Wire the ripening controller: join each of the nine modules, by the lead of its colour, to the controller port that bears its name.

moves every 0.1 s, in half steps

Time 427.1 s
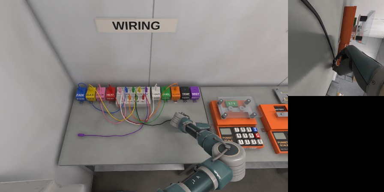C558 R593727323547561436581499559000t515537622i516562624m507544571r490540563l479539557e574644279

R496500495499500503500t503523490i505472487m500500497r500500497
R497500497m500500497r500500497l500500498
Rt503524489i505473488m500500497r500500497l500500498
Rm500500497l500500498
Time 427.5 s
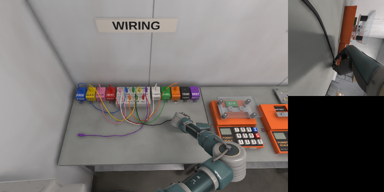C558 R593727323546561436581500559000t515537622i516560624m507544567r490540560l479539554e574644279

Rm500500497r500501497l500501498
hold
Rt504525488m500501498l500501499
hold
Rm500501498r500501499l500501499
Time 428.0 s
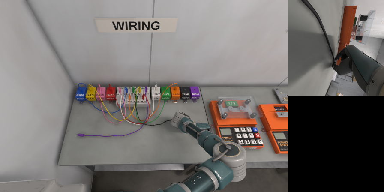C558 R593727323546561436581500559000t515537622i516561624m507545563r490541557l478541552e574644279

hold
hold
R496486500r499501499
R495464504
R493444516507498506500t503520491i503477490r500501499
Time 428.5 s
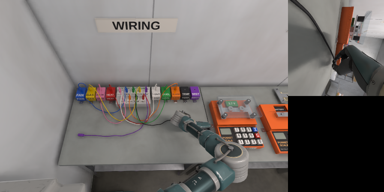C558 R592722324546562436581501559001t515537622i517561624m507545562r490542556l478542551e574642278

R492434527512496514500t502512496i502485495r500501499l500501499
R488436539519494520500t502507497i497490496
R487446547523494525500t505507498i493490496
R485458554524492527500t506509497i498490496
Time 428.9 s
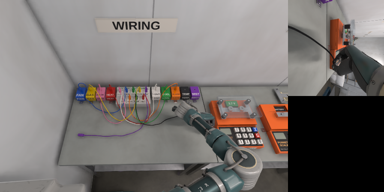C558 R590711334538577448578504563003t515535623i516560624m507545562r490543555l478542550e578637273

R485464558524492527500t504512497i501489497e507480486
R483468559524492527500
R482470561524492527500
R482474561526492526500t500513496i502488496r500500501l501499501
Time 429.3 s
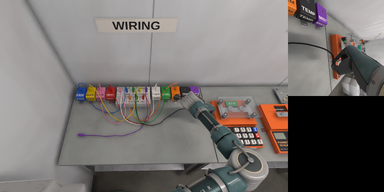C558 R586705347524590464573508568002t517536623i516561625m507545562r490543555l478542550e579634271

R483476563527492528500
R485478563525492529500i502486495
R483478563524492527500t501517494i503483494
R481480564526492526500t502520492i504480492
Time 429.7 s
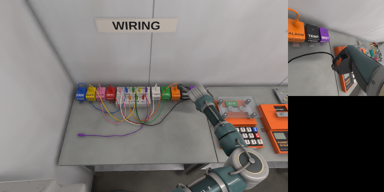C558 R583701362506598482567509574001t517536623i516560625m507545562r490543556l478542551e579634272

R481482564527490528500t501516494i503484494r500500499e496496512
R485486563527492528500t501514495i502484495
R486486562526492526500t501518493i501481493
R484490561526492526500t502521491i503478491
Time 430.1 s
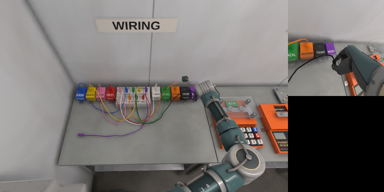C558 R579699377487599501561508579001t516536623i515560625m507545562r490543556l478542551e577634274

R484490561526492526500t503525489i505475489
R484494556525492529500t504527487i506472487
R485498554525492529500t504529486i506470485
R488504550524492527500
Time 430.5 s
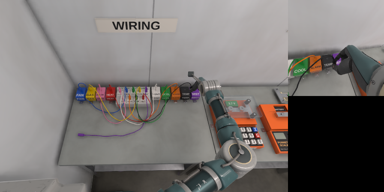C558 R576698390467593516554505584001t516537623i516560625m507545562r490543556l478542551e575637279

R487508548526492526500
R490516543526492526500
R491524536524492527500
R493530525519496520500t503528487i506471486
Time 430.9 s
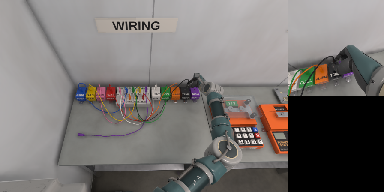C558 R574702400449581529549500587001t516537623i516560625m507545562r490543556l478542551e570646284

R495530515510498509500t502520492i504478491l500501499
R496518506t501515494i503483493
Rt501511496i502486495
hold
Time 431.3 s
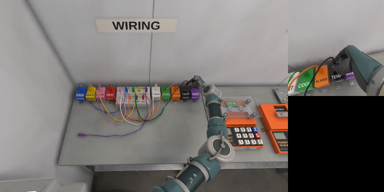C558 R573705402447579531549498587002t515536623i516560625m507545562r490543555l478542550e567651287

Rt502513496i502487496
Rl500499501
hold
hold
R496494495
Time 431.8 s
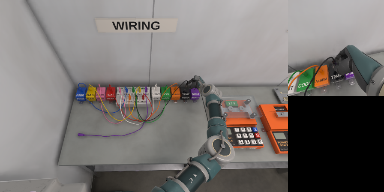C558 R573705402447579531549498587002t515536624i516560625m507545562r490543555l478542551e567651287

hold
hold
R497498497
hold
R497500497
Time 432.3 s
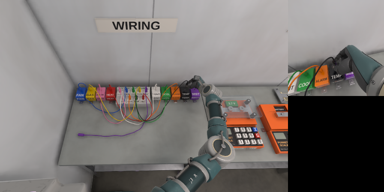C558 R573705402447579531549498587002t515536624i516560625m507545562r490543555l478542551e567651287

R496508495
R498514494498500501500
R498516494
R497514497
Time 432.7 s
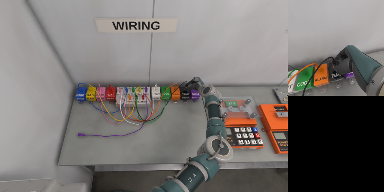C558 R573708401447579530548500587002t515536624i516560625m507545562r490543555l478542551e566652287

R497512497
R497510497
R496508495
R496508495
